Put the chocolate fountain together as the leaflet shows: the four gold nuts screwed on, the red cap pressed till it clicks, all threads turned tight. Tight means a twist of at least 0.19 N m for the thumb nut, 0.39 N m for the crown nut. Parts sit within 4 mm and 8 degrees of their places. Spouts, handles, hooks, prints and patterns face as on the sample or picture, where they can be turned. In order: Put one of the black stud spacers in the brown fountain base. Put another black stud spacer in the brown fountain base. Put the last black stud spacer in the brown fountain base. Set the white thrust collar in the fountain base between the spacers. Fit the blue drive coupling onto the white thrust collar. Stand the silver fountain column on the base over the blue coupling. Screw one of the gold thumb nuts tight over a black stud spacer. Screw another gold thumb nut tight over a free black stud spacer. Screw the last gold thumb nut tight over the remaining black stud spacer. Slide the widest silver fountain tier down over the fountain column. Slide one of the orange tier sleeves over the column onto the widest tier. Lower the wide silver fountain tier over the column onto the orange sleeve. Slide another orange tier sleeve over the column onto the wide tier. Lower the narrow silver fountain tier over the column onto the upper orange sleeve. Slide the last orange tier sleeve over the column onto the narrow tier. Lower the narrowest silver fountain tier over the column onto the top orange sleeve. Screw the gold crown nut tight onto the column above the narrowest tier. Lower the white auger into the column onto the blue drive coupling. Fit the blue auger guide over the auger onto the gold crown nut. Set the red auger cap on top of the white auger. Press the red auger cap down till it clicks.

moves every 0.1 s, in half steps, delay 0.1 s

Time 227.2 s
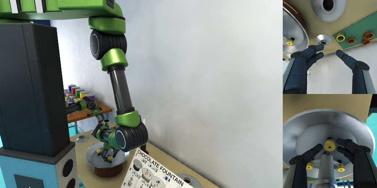C516 R450669459492599512420500440034t500473645i512525646m488525646e489580379 L424644534544589509485497599029t500524645i512477647m488477646e357590438

R501498502500438500500t500505499i500497500m500497500
R503498500500412500500t500502500i500499500m500498500
R501500502500402500500t500506498i500495499m500495499
R500500500502408499500t500499500i500501500m500500501
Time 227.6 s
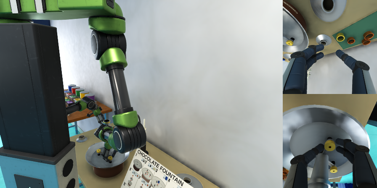C516 R451669459488599507442499418029t500477645i512523646m488523646e488579375 L424644534544589509485497599029t500524645i512477647m488477646e357590438

R500500503503418500500m500501500
R500498503504430499500t500498501i500502501
R500498506504450499500m500501500
R501498504504470499500
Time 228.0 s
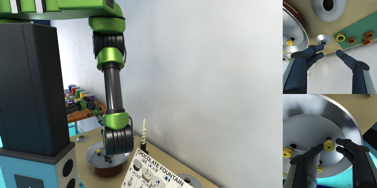C516 R450669459486599502478499402030t500476645i512523646m488523646e478577367 L424644534544589509485497599029t500524645i512477647m488477646e357590438

hold
hold
hold
hold
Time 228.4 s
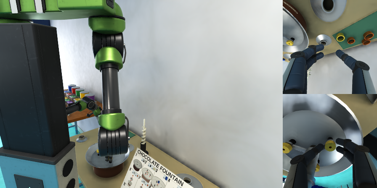C516 R450669460486599502491500400031t500475645i512523647m488523647e474577365 L424644534544589509485497599029t500524645i512477647m488477646e357590438

hold
R500498500500502500500t500503500i500496500m500497500
R498498501500504500500t500505500i500495500m500495500
R498498501500506500500t500505500i500495500
R499498498500506500500t500505500i500495500m500495500
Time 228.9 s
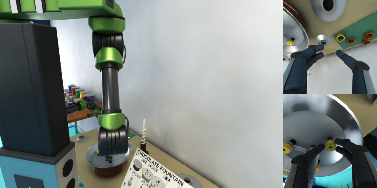C516 R451669460486599502490500400024t500479645i512520647m488520647e474577365 L424644534544589509485497599029t500524645i512477647m488477646e357590438

R499500498500506500500t500505500i500495500m500495500
R499500498500510500500t500501500i500499500m500498500
R497500497500526500500t500513495i500490496m500491496
R499500496500544500500t500525487i500480491m500481491
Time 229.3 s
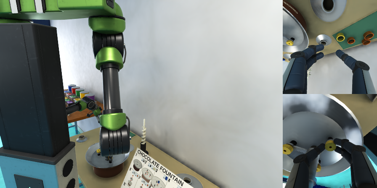C516 R451669460486599502487500401020t500481646i512518647m488518647e475577366 L424644534544589509485497599029t500524645i512477647m488477646e357590438

R500500497500562500500t500534480i500473487m500474487
R500500497500584500500i500475488m500476489
R500498497502602499500i500475488m500476489
R499498496502622499500
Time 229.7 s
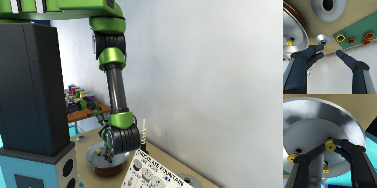C516 R451669460487599505454499411016t500483644i512516646m488516645e483577370 L424644534544590509485497599029t500524645i512477647m488477646e357590438

R499498496502638499500
R499498496502648499500i500474488
R496498495500656497500
R496498495500652497500
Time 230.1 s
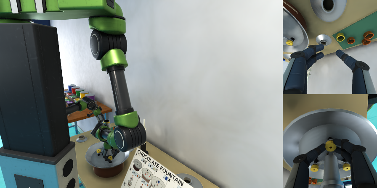C516 R451669460493599513407499463016t500483644i512516646m488516646e488581381 L424644534544590509485497599029t500524645i512477647m488477646e357590438

R495498497499640498500
R496498498499610498500
R497498497497570497500
hold
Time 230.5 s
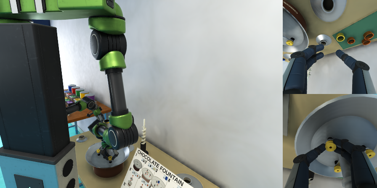C516 R451669459504599514405499532016t500483644i512516646m488516646e480586390 L424644534544590509485497599029t500524645i512477647m488477646e357590438

R499498498499516498500
hold
hold
hold
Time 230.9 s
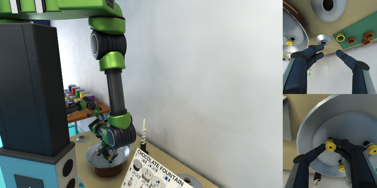C516 R451669459506599513409500542016t500483644i512516646m488516646e478587392 L424644534544589509485497599029t500524645i512477647m488477646e357590438

R499498498500498500500t500519492i500485495m500485495
R499498498500488500500t500502500i500498500m500498500
R499498498500454500500t500499500i500501500m500501500
R500498500500418500500t500498500i500502500m500502500
R503500500500386500500t500497499i500503499m500504499
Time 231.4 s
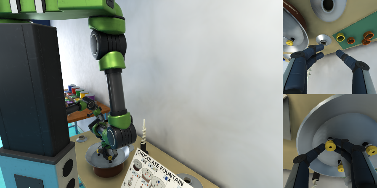C516 R451669459505599513407500536019t500481645i512517647m488517646e479587391 L424644534544589509485497599029t500524645i512477647m488477646e357590438

R503498500502368499500
R503498500502358499500i500502499
R500498500502356499500i500501500m500501500
R500498500502360499500t500499501i500502501m500501501
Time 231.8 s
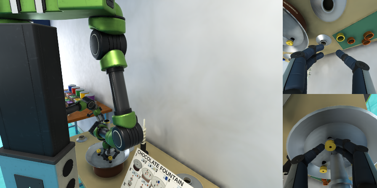C516 R451669460495599513404499472025t500478644i512520646m488521646e486583384 L424644534544589509485497599029t500524645i512477647m488477646e357590438

R500498500502366499500m500501501
R500498500503382500500t500498501m500502501
R500498500504402499500i500501500
R501498502506418500500
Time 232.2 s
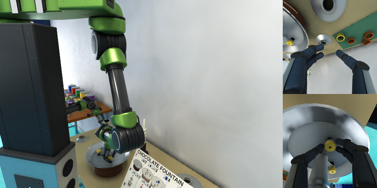C516 R450669460488599505447498415028t500477645i512522647m488522646e485578373 L424644534544589509485497599029t500524645i512477647m488477646e357590438

R500498503506430500500
R501496504504448502500
hold
R500498503502486499500
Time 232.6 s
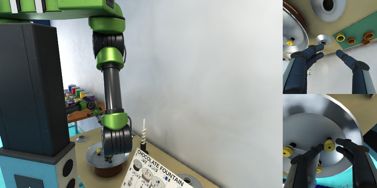C516 R450669460486599502485499401029t500476645i512523647m488523647e476577366 L424644534544589509485497599029t500524645i512477647m488477646e357590438

R500498500
R500500500
hold
Rt500502500i500498500m500497500
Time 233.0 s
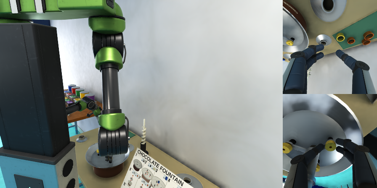C516 R450669460486599501491500400029t500476645i512523647m488523647e474577366 L424644534544589509485497599029t500524645i512477647m488477646e357590438

Rt500505500i500495500m500495500
R499500498500504500500
Rt500505500i500495500m500495500
R500498497500506500500t500502500i500499500m500495500
R499498498500506500500t500510496i500492497m500492497
